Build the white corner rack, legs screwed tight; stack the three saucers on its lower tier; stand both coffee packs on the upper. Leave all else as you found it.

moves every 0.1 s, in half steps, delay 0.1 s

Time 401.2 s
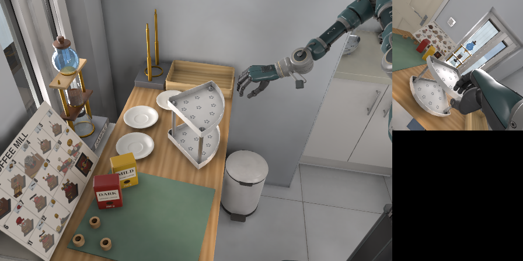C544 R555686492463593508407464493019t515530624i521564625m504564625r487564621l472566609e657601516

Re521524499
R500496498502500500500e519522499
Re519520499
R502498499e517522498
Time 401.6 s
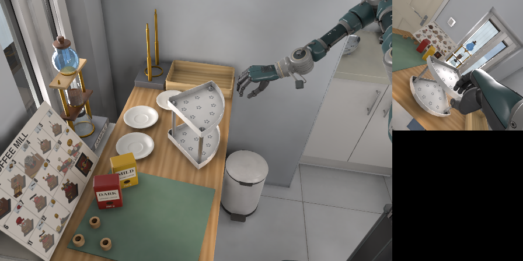C544 R555685492463592508407463493019t515530624i521564625m504564625r487564621l472566609e660605516

Re517524498
Re517522498
Re517520498
hold
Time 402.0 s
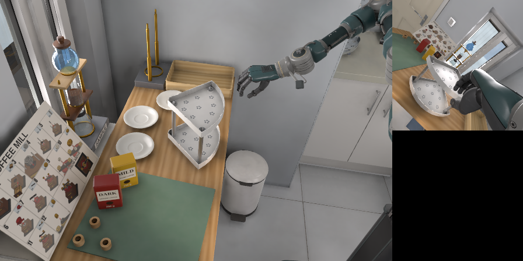C544 R555685492463592508407463493019t515530624i521564625m504564625r487564621l472566609e662609516

hold
R502498499
hold
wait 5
B501498500
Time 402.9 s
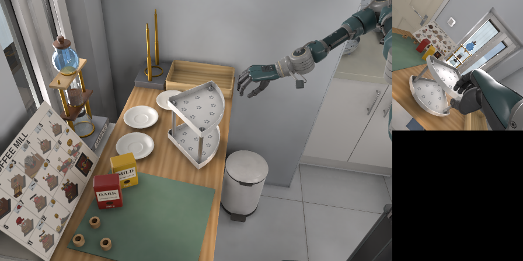C544 R555685493463592508407463493019t515530624i521564625m504564625r487564621l472566609e664610516

B503493500
B506485500
B510477499
B513469499
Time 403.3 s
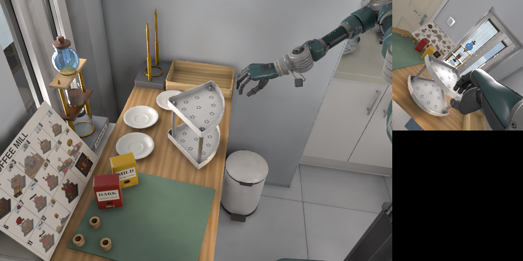C544 R554685496463592509407463492019t515530624i521564625m504564625r487564621l472566609e663610518

B516462499
B518457499
B519455499
B520454498
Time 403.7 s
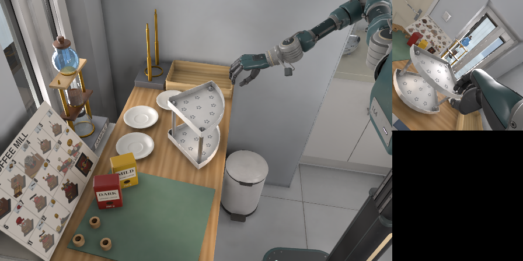C544 R549685513463592508407463493019t515530624i521564625m504564625r487564621l472566609e658610533

B519454499
B519456499
B517460499
B515466499
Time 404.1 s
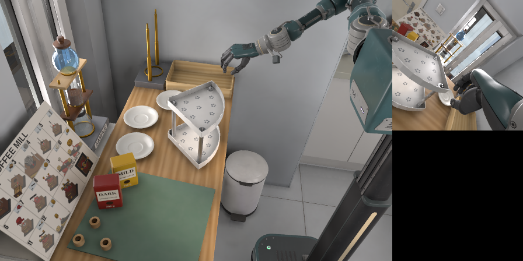C544 R542685532463592509407463493019t515530624i521564625m504564625r487564621l472566609e651610552

B512472499
B508480499
B505488499
hold
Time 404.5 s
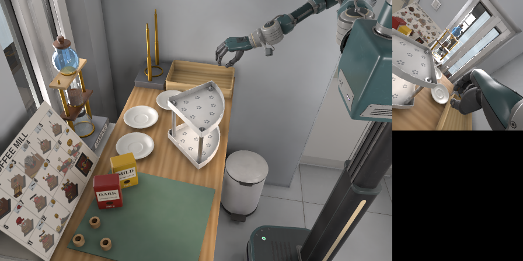C544 R538686543463592509407463493019t515530624i521564625m504564625r487564621l472566609e647610565

hold
hold
hold
hold
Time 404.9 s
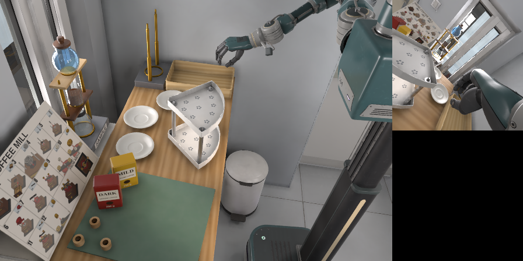C544 R539685542463592509407463493019t515530624i521564625m504564625r487564621l472566609e647610565

R483520508499508504500t500501500i500499500m500499500r500499500l500499500
R464540511499516510500t500504499
R447558513499520518500t501509498i500497499m500498499
R443568514498520524500t500502500i499500500m501500500
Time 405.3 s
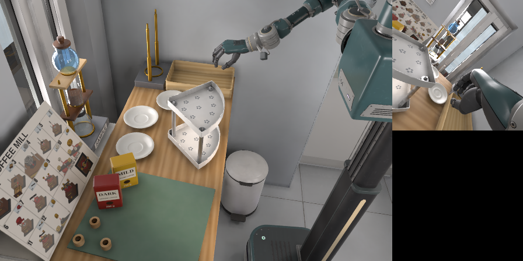C544 R534691545460591511409459500016t515532624i521563625m504563625r487563621l472565609e643613566

R446578517496516530500t500498500i500500501m500500501
R454584519496512532500t499495501i500501501m500500501
R464586520496506532500e389550488
R473584518496504530500e424580481
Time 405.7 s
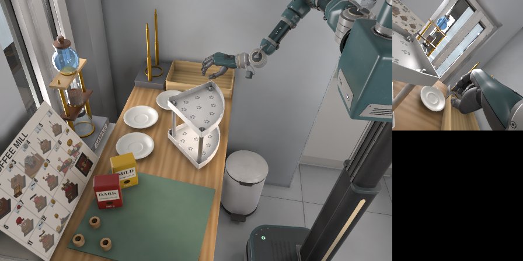C544 R523707550444582514419443510016t515532624i521563626m504563626r487563621l472565609e619618568

R486578515496500526500e446582478
R492566508496498524500e448568476
R496538501
hold
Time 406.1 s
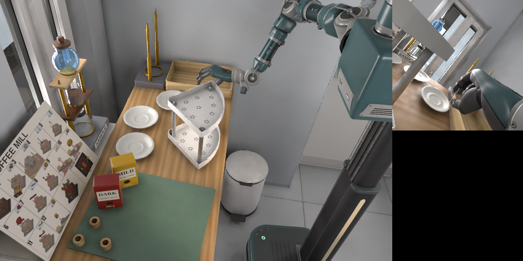C544 R519721552431571511430430511017t515531624i521563626m504563626r487563621l472565609e605632564

R502498499500500500500
hold
hold
hold
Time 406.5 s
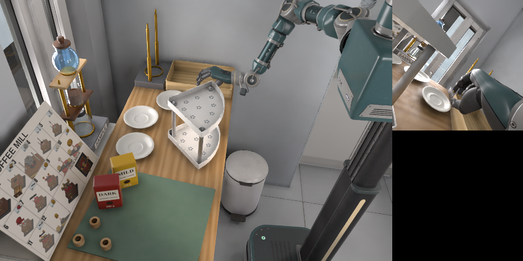C544 R519721553430571511430429512017t515531624i521563626m504563626r487563621l472565609e604633563

hold
Re518512501
R503498497e531518502
Re532518502
Re529518501
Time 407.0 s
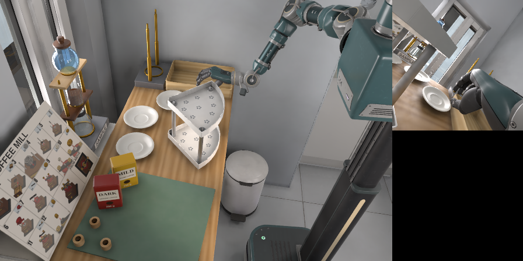C544 R519721552430571511430429512017t515531624i521563626m504563626r487563621l472565609e607635563

R502498499e529520499
Re527518499
Re528520497
R502498499e528520497
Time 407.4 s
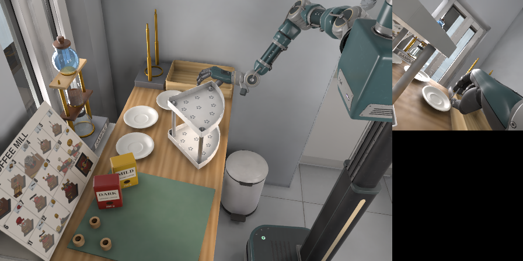C544 R519721552430571511430429511017t515531624i521563626m504563626r487563621l472565609e614639563

Re528520497
Re526524494
Re529522493
R502498499500502500500e529522493
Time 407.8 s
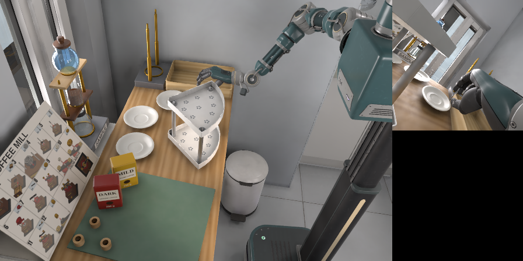C544 R519721552430571511430429511017t515531624i521563626m504563626r487563621l472565609e620643562

Re529524491
R502498499e532526489
Re532528488
Re533534484
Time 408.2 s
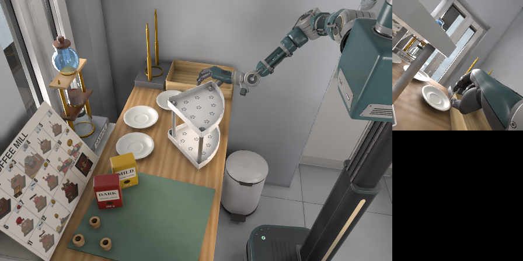C544 R519721552430571511430430512017t515531624i521563626m504563626r487563621l472565609e625647561

R502498499e536534480
Re537538476
R502498499e537540474
R502500499e537544468
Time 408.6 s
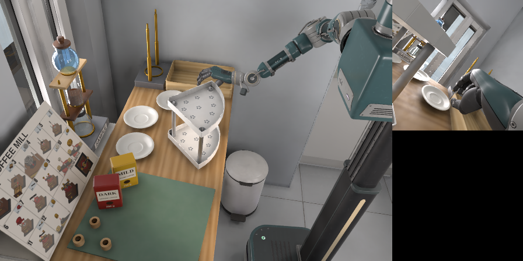C544 R519721552430571511430429512017t515531624i521563626m504563626r487563621l472565609e634656556

Re536546464
R502498499e535548459
R503498497e532550456
R503498497e526548453
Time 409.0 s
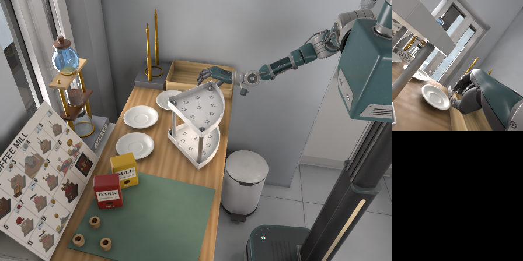C544 R518721552430571511430429511017t515531624i521563626m504563626r487563621l472565609e641666548

Re522544454
R502498499e513532464
hold
R502498499500500500500
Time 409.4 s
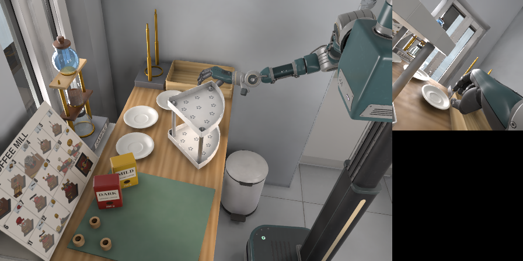C544 R519721552430571511430429511017t515531624i521563626m504563626r487563621l472565609e644672541

hold
hold
hold
R501518496
R499538496
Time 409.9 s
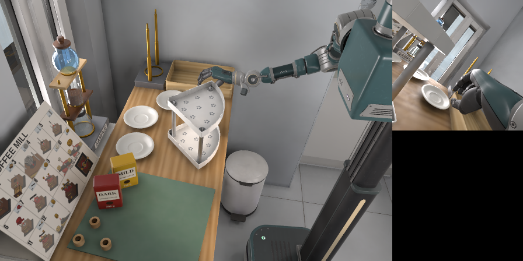C544 R519721553430571511430429511017t515531624i521563626m504563626r487563621l472565609e645673540

R494546499
R487538501500500500500
R477540500
R467542502
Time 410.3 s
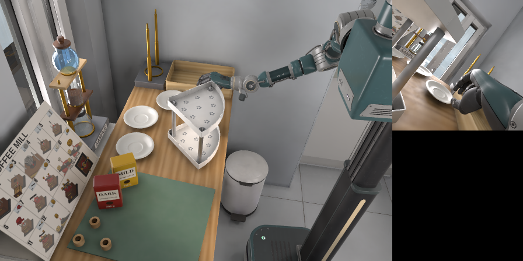C544 R518729553430571511430429512017t515531624i521563626m504563626r487563621l472565609e639673542

R460540502
R464530503
R479516501
hold
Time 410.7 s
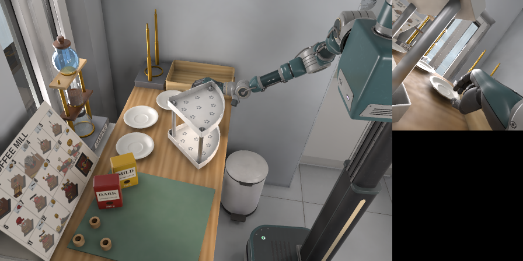C544 R510737554430571511430429512017t515531624i521563626m504563626r487563621l472565609e628675541

hold
hold
hold
R499500498
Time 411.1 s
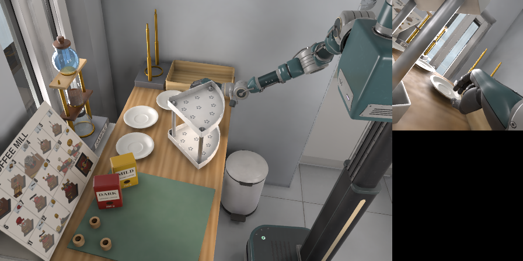C544 R509738554430571511430429512017t515531624i521563626m504563626r487563621l472565609e627676541

R494502499
R492504498
R492506498
R494506499
